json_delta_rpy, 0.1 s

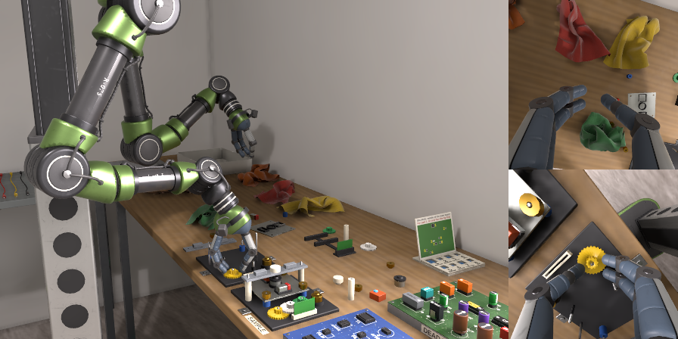R 258 -221 827, -3 -4 -100, -88 48 0, 24, tips 0 -21 145, 12 21 147, -12 21 147. L 467 289 1005, 27 5 -96, 29 -96 3, 20, tips 0 20 146, 12 -18 147, -12 -18 147. Base. Camera -58 -1327 1330, 31 92 -22, 95 -32 -2

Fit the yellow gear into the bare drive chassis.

{"right": {"grip": 0.23, "thumb": {"thumb_x": 0.0, "thumb_y": -1.3, "thumb_z": 0.2}}}
